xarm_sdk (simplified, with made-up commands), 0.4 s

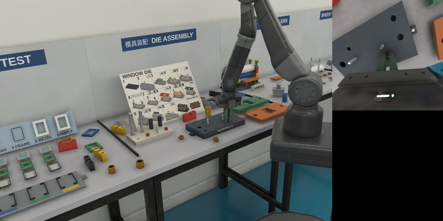R 382 -109 43, 6 -8 -99, -83 -56 -1, 9. Base. Camera 127 1199 600, 38 -86 -35, -92 -38 -7
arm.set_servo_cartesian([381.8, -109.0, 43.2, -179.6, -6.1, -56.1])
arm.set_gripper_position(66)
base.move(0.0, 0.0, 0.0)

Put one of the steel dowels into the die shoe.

arm.set_servo_cartesian([381.8, -106.9, 44.8, -179.7, -6.0, -56.1])
arm.set_gripper_position(166)
base.move(-0.1, 0.2, 0.0)
